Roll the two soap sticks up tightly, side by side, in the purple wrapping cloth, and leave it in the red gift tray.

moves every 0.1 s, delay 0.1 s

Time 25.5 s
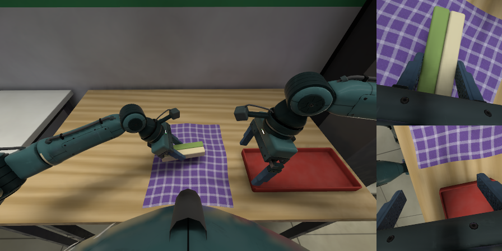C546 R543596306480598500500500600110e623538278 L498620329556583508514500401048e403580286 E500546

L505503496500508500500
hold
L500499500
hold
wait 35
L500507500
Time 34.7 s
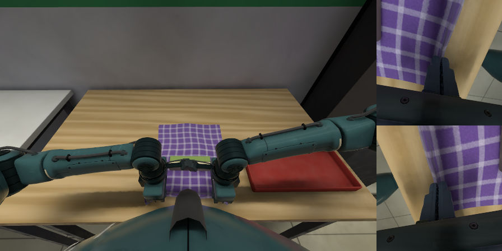C546 R523631298495600498499502600002e598556299 L481632299505600497501497400002e405579288 E500546

R500468517494500500500 L500468517495500500500
R500471522494500500500 L500471522494500500500
R500476527494500500500 L500476526494500500500
R500481530494500500500 L500481530494500500500
R500487532495500499500 L500486533495501500500
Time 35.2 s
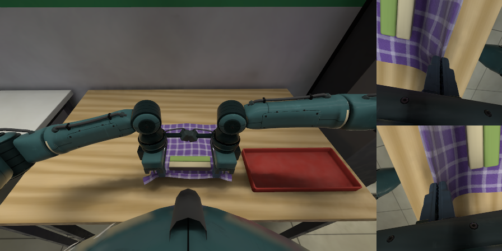C546 R523616310495599488499512599002e598549301 L481617309505599487501487401002e407572294 E500546

R500492534495500499500 L500492535495500500500
R499499534494500500500e485498508 L500500535494500500500
R499506534493500500500 L500507535493500500500
R500514532493500500500 L500514532493500500500
R500521527493500500500 L500520528493500500500
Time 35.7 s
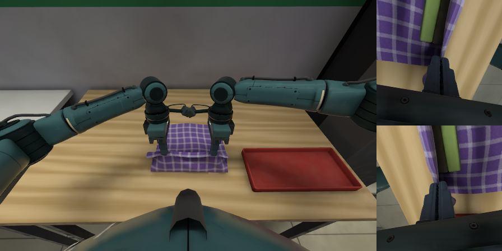C546 R523615327495597476499524597002e591547304 L481616327506597476500476403002e415569300 E500546

R500525521493500500500 L500525520493500500500
R499526515494500500520 L500526514494500500520
R499519508496501500500 L500518508
R500510503 L500509503499500501500
R500503501500500500500
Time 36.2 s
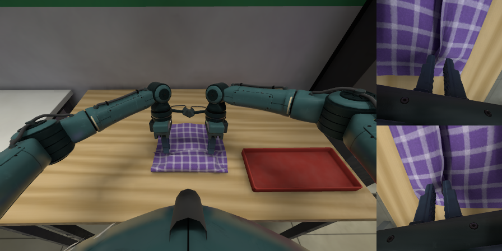C546 R523626336495594466500534594018e581555307 L481627335506594466500466406020e424571302 E500546

hold
R500500500
hold
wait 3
R500497504502500501500 L500497504502499498500
R500494507504501502500 L500494507504499497500
